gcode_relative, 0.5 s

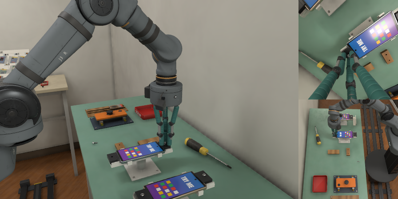R 590 -71 934, -1 0 -100, -100 -1 1, 14. Base. Camera 241 -630 1307, 44 84 -33, 88 -47 -2

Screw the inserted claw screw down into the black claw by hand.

G91 G1 X-0.1 Y-0.2 Z0.5 A-0.3 B-0.1 C-23.2 S0.1
